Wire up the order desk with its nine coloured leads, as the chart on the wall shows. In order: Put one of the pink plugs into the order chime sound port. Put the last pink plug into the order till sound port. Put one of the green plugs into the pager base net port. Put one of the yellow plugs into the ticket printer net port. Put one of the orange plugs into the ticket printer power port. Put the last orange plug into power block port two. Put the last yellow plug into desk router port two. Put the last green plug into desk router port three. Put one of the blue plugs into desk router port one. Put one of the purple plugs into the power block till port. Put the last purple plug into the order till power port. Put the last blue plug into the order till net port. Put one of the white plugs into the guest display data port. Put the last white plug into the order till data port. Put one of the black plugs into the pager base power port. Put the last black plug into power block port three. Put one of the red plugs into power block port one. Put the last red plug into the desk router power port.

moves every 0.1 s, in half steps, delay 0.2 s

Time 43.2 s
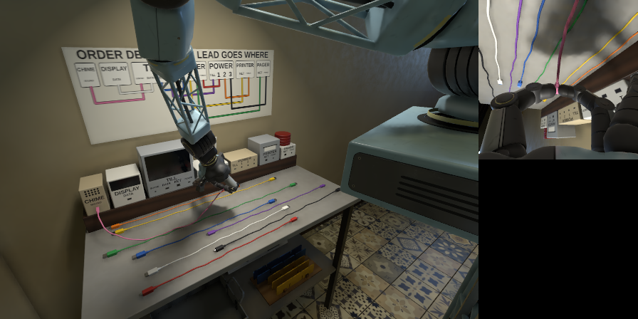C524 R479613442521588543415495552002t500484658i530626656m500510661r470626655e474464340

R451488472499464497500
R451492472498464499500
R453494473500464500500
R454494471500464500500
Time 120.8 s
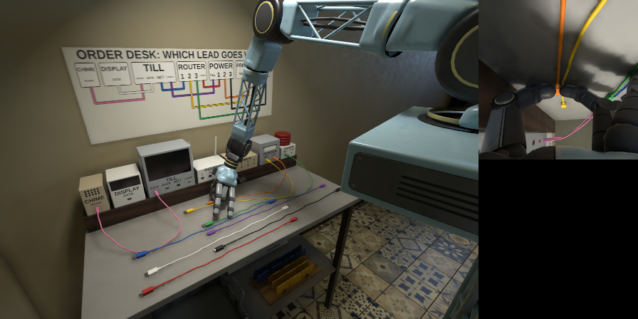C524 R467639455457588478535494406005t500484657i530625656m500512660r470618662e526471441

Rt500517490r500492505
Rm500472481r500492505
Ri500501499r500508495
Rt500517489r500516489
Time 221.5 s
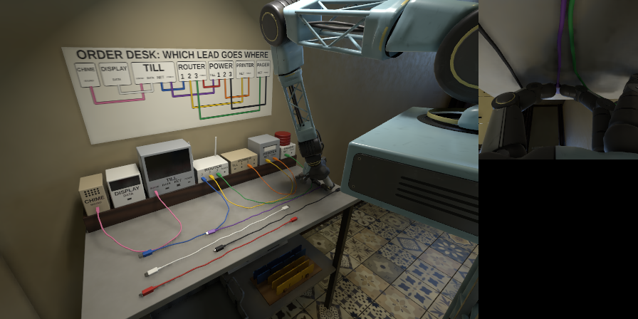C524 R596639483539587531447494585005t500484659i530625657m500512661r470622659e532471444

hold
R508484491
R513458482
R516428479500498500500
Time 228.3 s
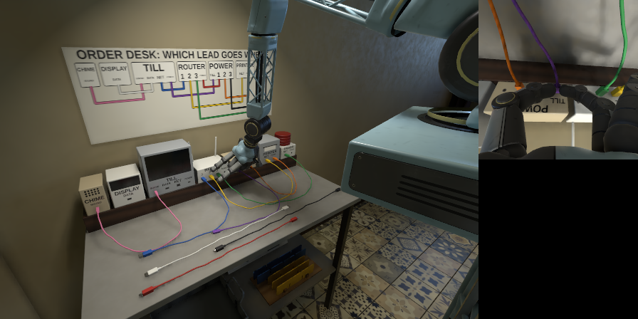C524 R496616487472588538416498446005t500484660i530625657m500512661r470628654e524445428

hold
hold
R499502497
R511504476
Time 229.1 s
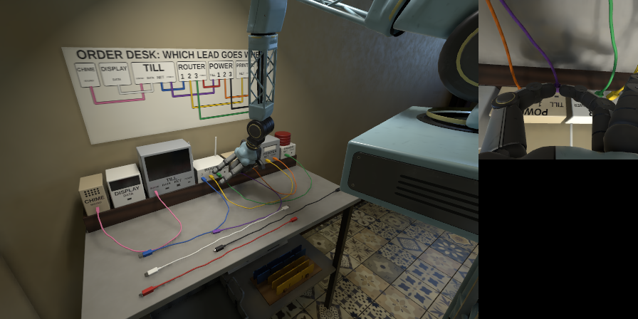C524 R499617480472588539416497445004t500484660i530625657m500511661r470628654e522444426

R541544432500490504500e500538523
R535560444498490503500e498558531
R523572465498492503500e492572530
R510572483499494502500e489574524
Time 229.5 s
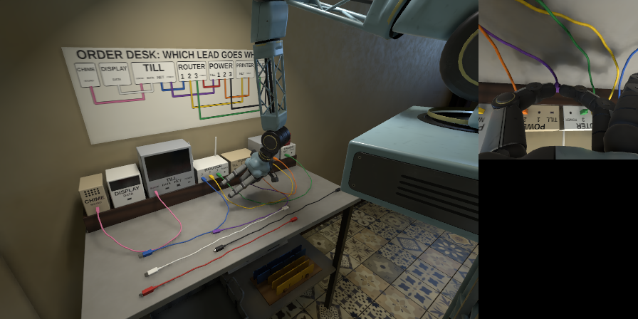C524 R508624464467587537420495440004t500484660i530625657m500511661r470628654e520448427

R501558494e490560517
R500540500
R499522502
hold
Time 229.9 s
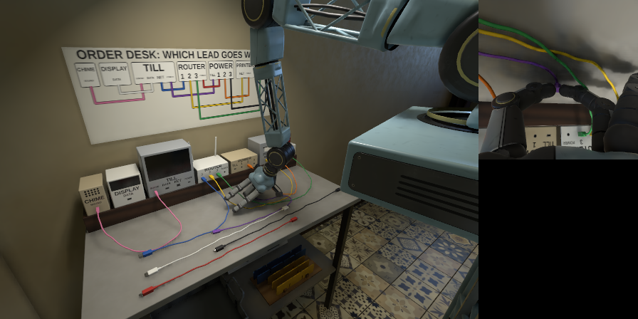C524 R510637461465587535422494438004t500484660i530625657m500511661r470628654e518462432

hold
R508508491t500502498m500490494r500497503
R512508484498500499500t500498498m500505499
R512508484t500494498m500509498
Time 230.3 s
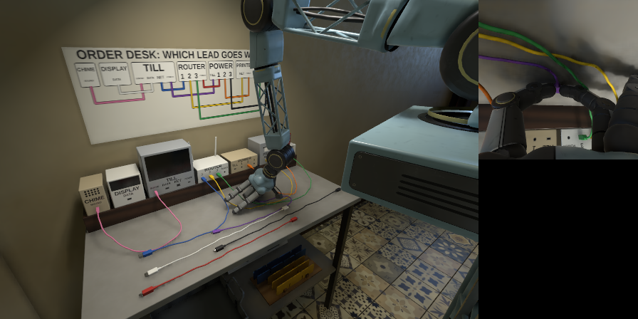C524 R510638461465587535422494438005t500484660i530625657m500512661r470628654e518464432

Rm500511499
Ri500498501m500509500
R500496500t500499500m500506500
R500480500i500498502m500500501
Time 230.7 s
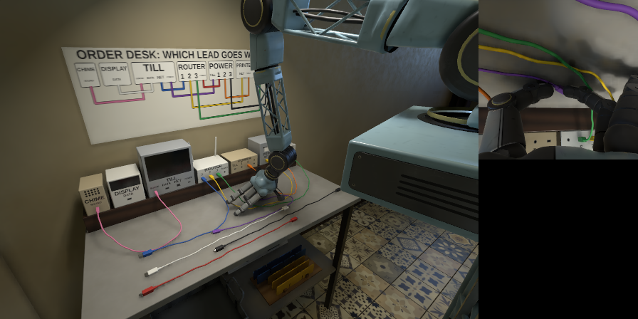C524 R512640459465587535422494438018t500479658i530625657m500520659r470625657e517465432

R502458501i500497503m500497501
R500430500i500504497m500496501
R500418500i500504496m500497500
R500444500
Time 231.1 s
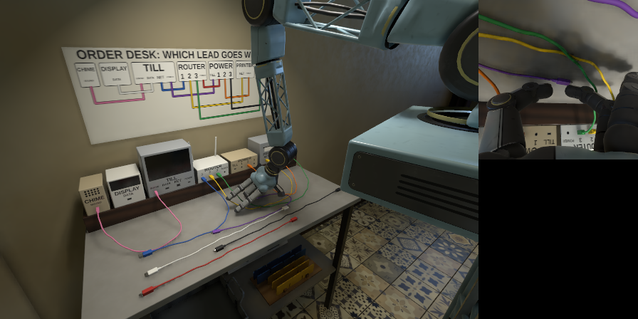C524 R512633459465587535422494438019t500479658i530620661m500521660r470625657e518461432

R500480500i500504496
R500500500498502499500
hold
R500500500500500500500
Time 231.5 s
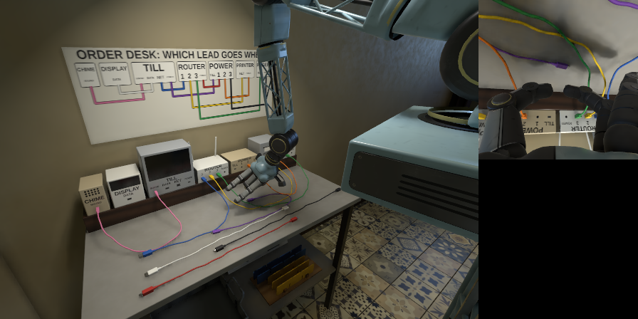C524 R512624459466587535422494438017t500479658i530621660m500519660r470625657e521449428

R500500500500498500500
R499500502500492500500
R499500502500484500500
R500498500500474500500e531498522
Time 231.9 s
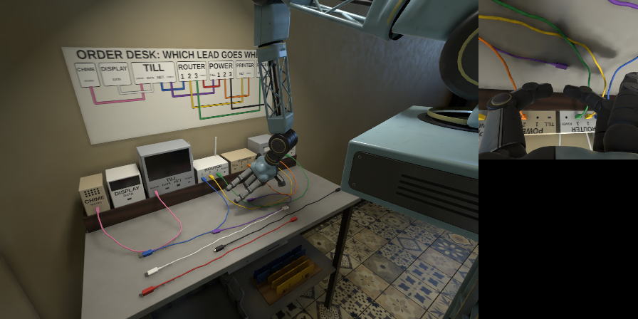C524 R512624459466588534422494437017t500479658i530621660m500519660r470625657e521449428

R500498500500466500500
R501498503500462500500
R501500503500462500500
R499500502499464502500
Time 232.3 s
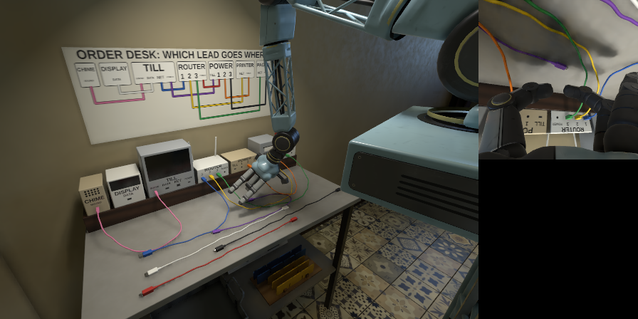C524 R511624459460588527437494423017t500479658i530621660m500519660r470625657e526449432

R500500500499464502500
R501500503499462502500
R501500503498462499500
R501498503498464499500
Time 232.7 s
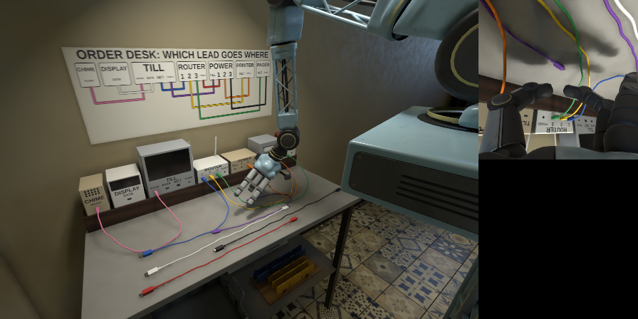C524 R511624459454587515460494408017t500479658i530621660m500519660r470625657e533449437

R499498502499464502500
R499500502499464502500e533504519
R499500502500462500500
R498498503500462500500
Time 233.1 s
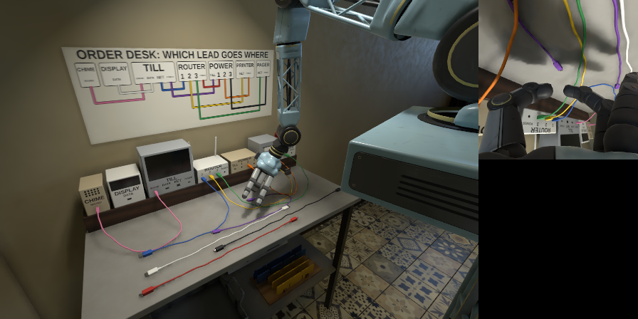C524 R511623459451587502486494401017t500479658i530621660m500519660r470625657e540449441

R497498501498464499500
R497500501498464499500
R497500501500464500500
R497500501500466500500
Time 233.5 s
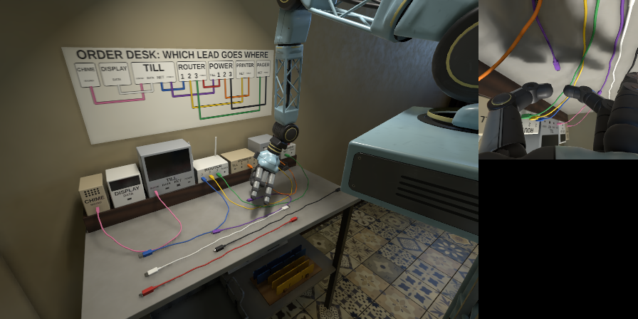C524 R511623459453587488514494401017t500479658i530621660m500519660r470625657e542450442

R499500502500470500500
R499498502500478500500
R498498499498484499500
hold
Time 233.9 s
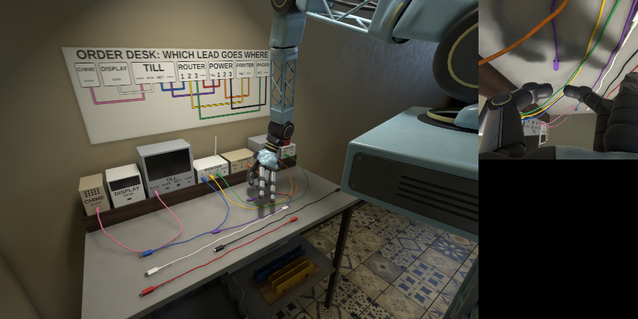C524 R510623459457587478537495407017t500479658i530621660m500519660r470625657e538452441

R498502499
hold
R500500500
R500502500
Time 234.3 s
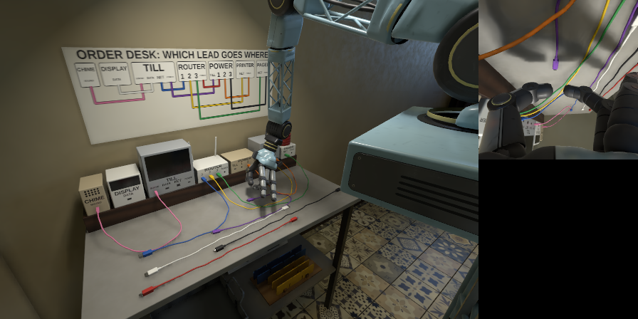C524 R510623459458587475541494409017t500479658i530621660m500519660r470625657e536453441

R499514502
R501526503502504501500
R500536504501506503500
R502540504499508502500
R501542503500506500500
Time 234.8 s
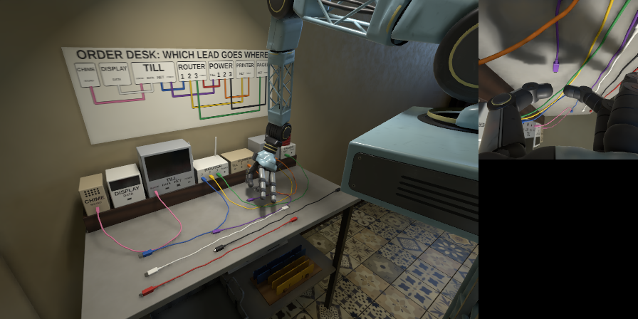C524 R510626460458587476540494409017t500479658i530621660m500519660r470625657e537455442

R499540502
R500534500
R500528500
R501520498
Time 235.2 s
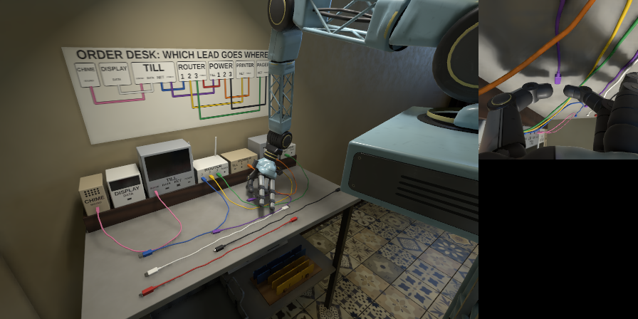C524 R510635460457587477537494407017t500479658i530621660m500519660r470625657e537463445

R500514500i500505495
Ri500505495
hold
Ri500504496
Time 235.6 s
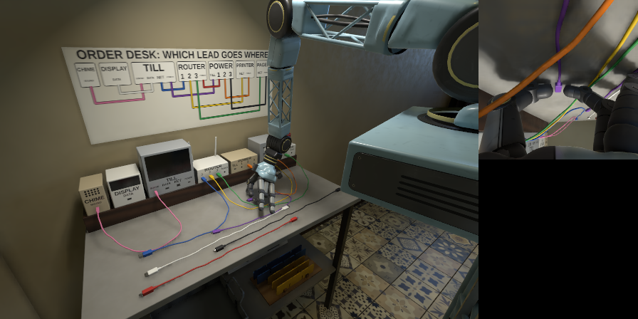C524 R510639460457587476537493407017t500479658i530623658m500519660r470625657e537467446

hold
hold
Ri500502497
Rt500501500i500499500m500498500
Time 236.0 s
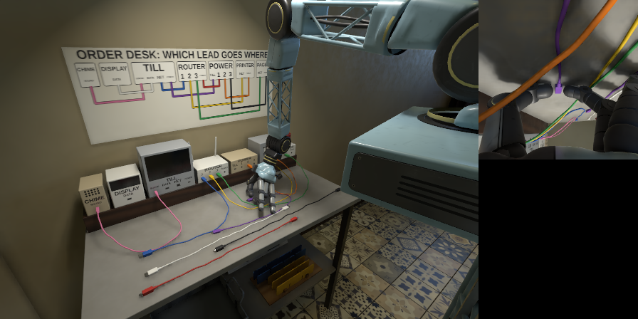C524 R510639460458587476537492407017t500479658i530626656m500519660r470625657e536468446

R502502497505500503500t500505500i500499501m500495500
R504502498507502504500m500495500
R502504497m500495500
Rt500504500m500495500
Rm500495500
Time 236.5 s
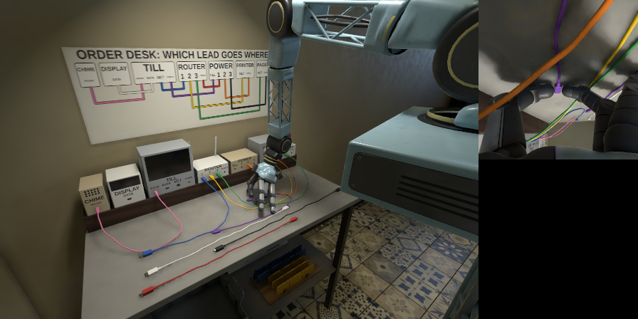C524 R510639460457587477536493407011t500482658i530625656m500516660r470625657e537467446

Rt500502499i500499501m500495498
Rt500503498i500497503m500494497r500497503
Ri500496503r500495504
Ri500495504m500494497
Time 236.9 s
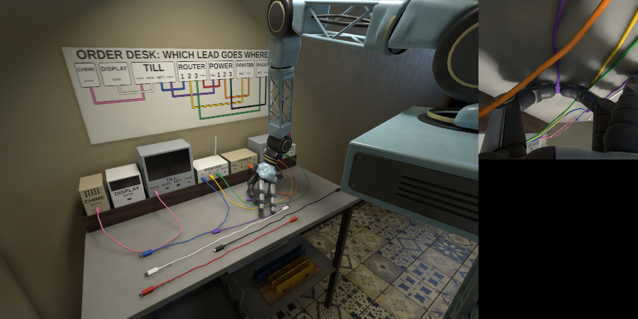C524 R510639460457588477536494407006t500484658i530626656m500513661r470625657e537467446

Rr500498502
Rt500504498i500493506m500493496r500497502
Rm500492496r500496503
hold
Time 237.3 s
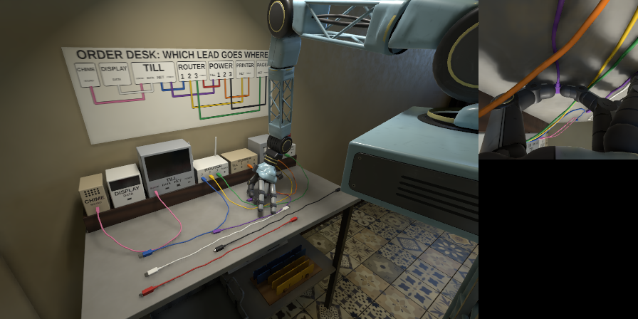C524 R510639460457587478536494407006t500483658i530626655m500513660r470621661e537467446

Rt500505497m500491495r500497502
Rt500506497m500490495r500497502
hold
Rt500507497m500489494r500497502
Rt500507496m500488493r500497502
hold
Rt500508495m500486492r500497502
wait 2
Rt500510495m500484491r500498502
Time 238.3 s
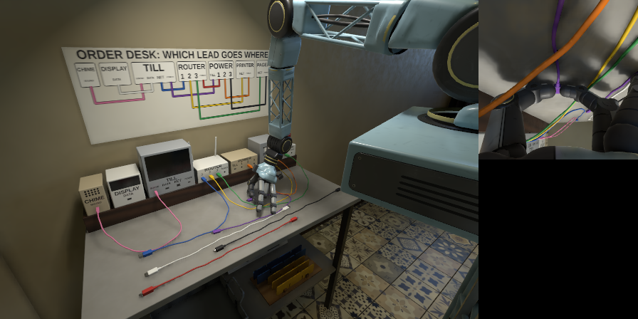C524 R510639460457587478536494407006t500484658i530626655m500512660r470611667e537467446

hold
Rt500510494m500483490r500497502
hold
Rt500512494m500481489
Rt500512493m500481488r500498501
